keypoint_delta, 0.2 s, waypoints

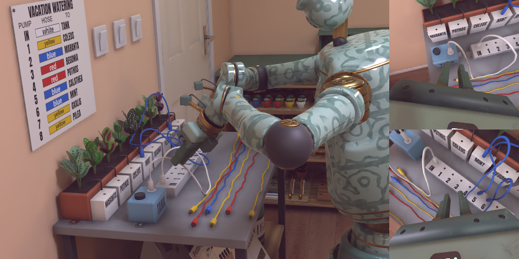R -15 507 1590, -52 82 -22, -54 -13 83, 20. L -66 484 1338, -60 75 26, 60 21 77, 20. Base. Camera 632, -2 29 96, 100 6 0

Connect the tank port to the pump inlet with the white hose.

R504492536534523524527519519 L492494514529526476520520486 B500500500
